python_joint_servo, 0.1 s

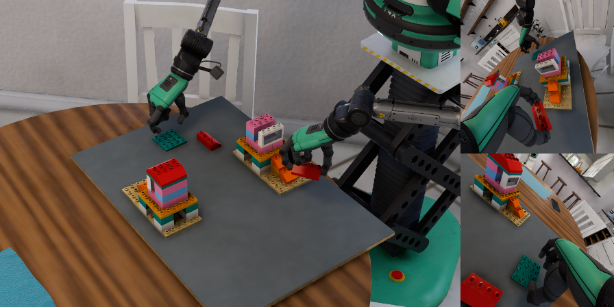R joints 85 51 -97 88 53 -44 50, 615 -233 55, 0 0 -100, 100 8 0, 33, tips 15 13 114, 15 79 113, 6 44 74, -10 40 65, -21 39 59. L joints 69 60 -75 113 77 -50 -7, 471 125 102, 0 0 -100, -54 84 0, 59, tips 16 -9 124, 24 -83 126, 6 -84 125, -10 -43 56, -22 -42 51. Torso joints 237. Base. Camera 1376 1079 1162, -46 -64 -62, -81 58 1
right.servo_j([1.475, 0.884, -1.691, 1.528, 0.930, -0.776, 0.871])
right.gripper.move(0.033)
right.move_thumb(0.015, 0.013, 0.114)
right.move_index(0.015, 0.079, 0.113)
right.move_middle(0.006, 0.044, 0.074)
right.move_ring(-0.010, 0.040, 0.065)
right.move_little(-0.021, 0.039, 0.059)
left.servo_j([1.198, 1.046, -1.300, 1.976, 1.343, -0.868, -0.118])
left.gripper.move(0.059)
left.move_thumb(0.016, -0.009, 0.124)
left.move_index(0.024, -0.083, 0.126)
left.move_middle(0.006, -0.084, 0.125)
left.move_ring(-0.010, -0.043, 0.056)
left.move_little(-0.022, -0.042, 0.051)
torso.move(0.237)
base.move(0.000, 0.000, 0.000)

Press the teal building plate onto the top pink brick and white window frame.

right.gripper.move(0.029)
right.move_thumb(0.015, 0.017, 0.114)
right.move_index(0.016, 0.075, 0.111)
right.move_middle(0.006, 0.044, 0.072)
right.move_ring(-0.010, 0.041, 0.064)
right.move_little(-0.021, 0.039, 0.058)
left.gripper.move(0.044)
left.move_thumb(0.016, -0.021, 0.123)
left.move_index(0.023, -0.076, 0.125)
left.move_middle(0.006, -0.081, 0.125)
